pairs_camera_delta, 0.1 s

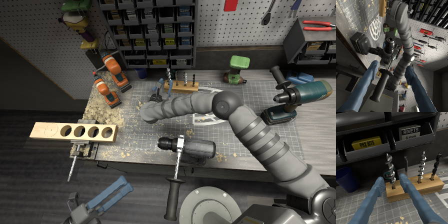R -10 -160 936, 28 -66 69, 96 18 -21, 38. L -147 251 586, 77 -54 34, -8 -61 -79, 68. Camera 898, -11 -43 -90

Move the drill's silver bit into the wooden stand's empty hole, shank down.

R: position x=-1 y=+11 z=-61 rotation rx=-5.5 ry=-3.7 rz=-4.8 grip=+22 | L: position x=+0 y=+0 z=+0
